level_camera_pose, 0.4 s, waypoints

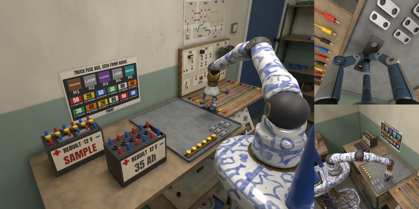R 309 580 1100, -1 100 1, -77 0 -64, 16, tips 0 -15 145, 13 7 145, -15 9 146. Base. Camera 666, -2 45 90, 100 4 0
R577645525499600501423500436016t500500500i500500500m500500500 B500500500

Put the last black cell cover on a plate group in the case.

R561636509499600501423499436000t500512494i487494493m516488490
